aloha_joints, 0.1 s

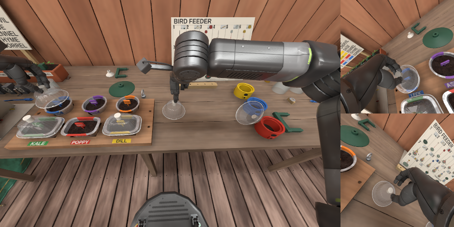R joints 118 27 -91 111 69 -87 84, 514 -39 92, 0 0 -100, 100 0 0, 32, tips 15 23 124, 24 70 125, 6 70 125, -9 40 66, -21 39 60. L joints 122 78 -88 101 80 -79 30, 520 438 137, 0 0 -100, -99 -12 0, 9, tips 15 -35 124, 24 -60 125, 6 -59 124, -10 -43 56, -22 -42 51. Torso joints 162. Base. Camera 175 -2 395, 63 -4 -77, -4 -100 1
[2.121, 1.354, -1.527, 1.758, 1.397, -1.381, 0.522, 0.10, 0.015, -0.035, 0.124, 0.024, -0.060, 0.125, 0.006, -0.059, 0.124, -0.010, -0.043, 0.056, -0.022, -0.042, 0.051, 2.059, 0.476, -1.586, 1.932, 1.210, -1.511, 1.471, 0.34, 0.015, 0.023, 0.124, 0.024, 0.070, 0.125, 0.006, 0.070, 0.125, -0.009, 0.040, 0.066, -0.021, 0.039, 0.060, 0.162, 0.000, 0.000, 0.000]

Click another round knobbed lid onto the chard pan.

[2.122, 1.354, -1.527, 1.758, 1.398, -1.381, 0.521, 0.00, 0.017, -0.055, 0.116, 0.022, -0.049, 0.121, 0.005, -0.050, 0.120, -0.010, -0.042, 0.057, -0.022, -0.042, 0.051, 2.030, 0.471, -1.630, 1.954, 1.163, -1.481, 1.512, 0.29, 0.015, 0.026, 0.124, 0.024, 0.070, 0.125, 0.006, 0.069, 0.125, -0.010, 0.040, 0.066, -0.021, 0.039, 0.060, 0.162, 0.000, 0.000, 0.000]
